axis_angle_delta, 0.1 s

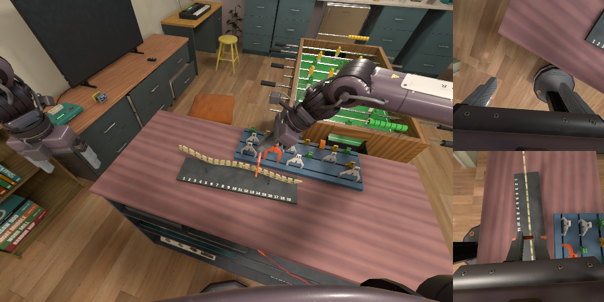R 510 -166 237, 17 50 -85, 94 -33 -1, 17. L 471 366 266, 0 0 -100, 0 -100 0, 110. Base. Head -7 50. Camera 132 -8 677, 64 -7 -77, -11 -99 0

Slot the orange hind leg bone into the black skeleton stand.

right position: 0.0 0.0 -3.9; rotation: 0.21 -0.71 -0.67 0.2; gripper: 0.0
left position: 0.0 0.0 0.0
base: 0.0 0.0 0.0
